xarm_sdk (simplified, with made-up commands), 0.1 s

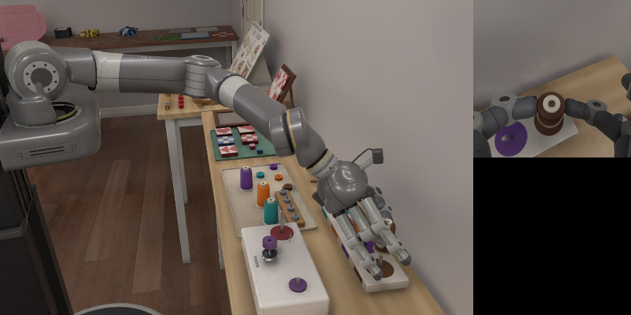R 695 -442 972, 59 -44 -68, -59 -81 0, 28, tips 0 -28 157, 30 95 176, 0 23 159, -30 96 176. Base. Camera 241 -997 1485, 23 86 -46, 96 -28 -4
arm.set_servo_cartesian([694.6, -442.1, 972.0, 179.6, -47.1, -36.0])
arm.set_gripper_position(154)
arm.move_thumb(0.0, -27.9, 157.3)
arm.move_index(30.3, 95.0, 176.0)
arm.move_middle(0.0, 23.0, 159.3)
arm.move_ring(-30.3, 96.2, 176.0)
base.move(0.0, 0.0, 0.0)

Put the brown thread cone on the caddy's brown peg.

arm.set_servo_cartesian([694.6, -441.1, 964.4, 177.6, -47.4, -34.6])
arm.set_gripper_position(72)
arm.move_thumb(0.0, -20.7, 154.5)
arm.move_index(30.3, 94.7, 176.1)
arm.move_middle(0.0, 12.1, 154.3)
arm.move_ring(-30.3, 95.8, 176.2)
